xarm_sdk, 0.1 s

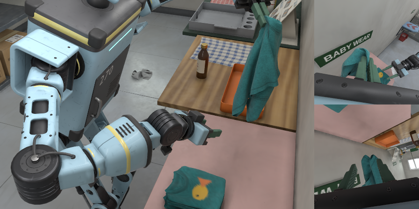R 484 -141 1054, 42 76 -49, -87 49 0, 50. L 573 52 1320, 51 -73 -46, -82 -57 0, 5. Base. Camera 599 -904 1703, -28 75 -60, 94 35 0
right.set_servo_cartesian([483.7, -140.8, 1054.0, 179.5, 60.4, -119.7])
right.set_gripper_position(390)
left.set_servo_cartesian([572.7, 51.7, 1319.8, 179.7, -62.3, -54.8])
left.set_gripper_position(41)
base.move(0.0, 0.0, 0.0)

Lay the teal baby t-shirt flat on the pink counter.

right.set_servo_cartesian([485.1, -138.4, 1052.8, 178.6, 61.4, -119.5])
right.set_gripper_position(344)
left.set_servo_cartesian([572.7, 51.8, 1319.9, 179.6, -62.3, -54.7])
left.set_gripper_position(10)
base.move(-0.1, -0.2, 0.0)
